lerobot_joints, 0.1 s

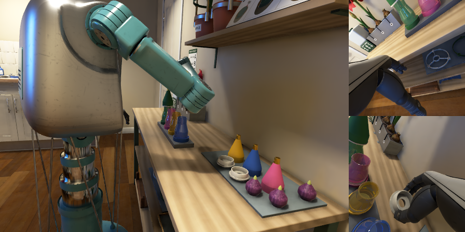R joints 52 28 -53 110 27 -87 47, 511 -107 182, 0 0 -100, 98 18 0, 51, tips 15 14 124, 22 79 125, 4 80 125. L joints -25 47 -12 128 6 -52 44, 311 302 17, 0 0 -100, -100 0 0, 96, tips 15 12 123, 21 -106 124, 4 -106 125. Torso joints 332. Base. Camera -186 -795 368, 63 74 -24, 77 -64 5
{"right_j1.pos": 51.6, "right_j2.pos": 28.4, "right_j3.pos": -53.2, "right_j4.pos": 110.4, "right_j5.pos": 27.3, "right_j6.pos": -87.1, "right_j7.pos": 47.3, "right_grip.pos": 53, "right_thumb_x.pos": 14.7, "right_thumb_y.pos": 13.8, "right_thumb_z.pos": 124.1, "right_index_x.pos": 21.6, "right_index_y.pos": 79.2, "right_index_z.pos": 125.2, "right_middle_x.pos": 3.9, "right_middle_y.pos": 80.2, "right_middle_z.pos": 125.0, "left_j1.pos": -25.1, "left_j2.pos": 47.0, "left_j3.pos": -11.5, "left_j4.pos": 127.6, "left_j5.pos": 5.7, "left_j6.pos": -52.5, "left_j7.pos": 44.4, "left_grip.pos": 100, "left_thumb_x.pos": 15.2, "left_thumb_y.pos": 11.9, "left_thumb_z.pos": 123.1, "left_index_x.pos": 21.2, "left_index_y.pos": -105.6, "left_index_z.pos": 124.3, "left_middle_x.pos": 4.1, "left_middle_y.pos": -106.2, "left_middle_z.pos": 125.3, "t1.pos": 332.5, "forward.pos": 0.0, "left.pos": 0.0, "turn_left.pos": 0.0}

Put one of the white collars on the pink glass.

{"right_j1.pos": 54.7, "right_j2.pos": 20.3, "right_j3.pos": -55.8, "right_j4.pos": 105.2, "right_j5.pos": 26.0, "right_j6.pos": -87.9, "right_j7.pos": 47.0, "right_grip.pos": 38, "right_thumb_x.pos": 15.3, "right_thumb_y.pos": 27.3, "right_thumb_z.pos": 122.5, "right_index_x.pos": 21.2, "right_index_y.pos": 69.8, "right_index_z.pos": 124.3, "right_middle_x.pos": 4.0, "right_middle_y.pos": 75.6, "right_middle_z.pos": 124.3, "left_j1.pos": -25.1, "left_j2.pos": 47.0, "left_j3.pos": -11.6, "left_j4.pos": 127.5, "left_j5.pos": 5.8, "left_j6.pos": -52.4, "left_j7.pos": 44.3, "left_grip.pos": 100, "left_thumb_x.pos": 15.2, "left_thumb_y.pos": 11.9, "left_thumb_z.pos": 123.1, "left_index_x.pos": 21.2, "left_index_y.pos": -105.6, "left_index_z.pos": 124.3, "left_middle_x.pos": 4.1, "left_middle_y.pos": -106.2, "left_middle_z.pos": 125.3, "t1.pos": 332.6, "forward.pos": 0.0, "left.pos": 0.0, "turn_left.pos": 0.0}
